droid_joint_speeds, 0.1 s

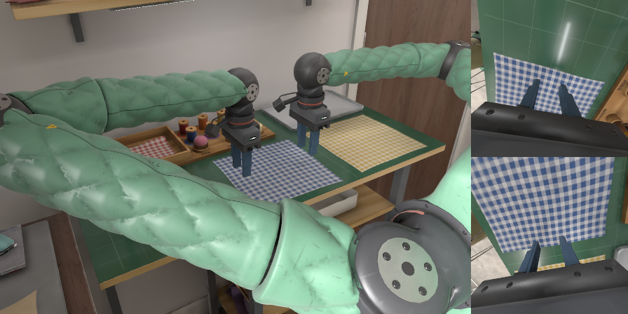R joints 93 36 -82 126 -82 96 1, 570 -35 44, 0 0 -100, 100 -1 0, 38. L joints 120 49 -113 129 106 -79 -16, 577 164 44, 0 0 -100, 100 -1 0, 38. Torso joints 514. Base. Camera -142 564 574, 75 -40 -52, -49 -87 -4

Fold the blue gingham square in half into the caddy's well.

[-0.08, 0.01, -0.06, 0.04, -0.12, -0.05, 0.02, 0.65, -0.10, -0.01, -0.05, 0.02, -0.13, 0.07, 0.04, 0.65, 0.003, 0.000, -0.001, -0.01]
